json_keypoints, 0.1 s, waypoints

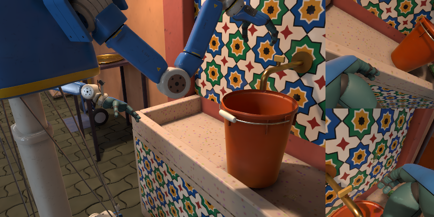R 567 -475 1248, 49 10 -87, 20 -98 0, 76, tips 15 2 124, 21 92 125, 4 92 126. L 261 -50 925, -19 -93 -31, -90 4 43, 96, tips 15 12 123, 21 -106 124, 4 -106 125. Base. Camera -283 -946 1393, 59 71 -39, 75 -66 -5
{"right": {"points": [508.3, -487.2, 1351.4, 557.6, -428.2, 1247.6, 576.7, -521.8, 1247.5], "thumb": [15.2, 1.5, 124.1], "index": [21.0, 92.1, 125.3], "middle": [4.1, 92.0, 125.6]}, "left": {"points": [283.9, 62.0, 962.3, 209.1, -47.6, 949.8, 313.9, -52.2, 900.4], "thumb": [15.1, 11.9, 123.1], "index": [21.2, -105.6, 124.2], "middle": [4.1, -106.2, 125.3]}, "base": [0.0, 0.0, 0.000]}

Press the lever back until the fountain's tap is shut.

{"done": true}
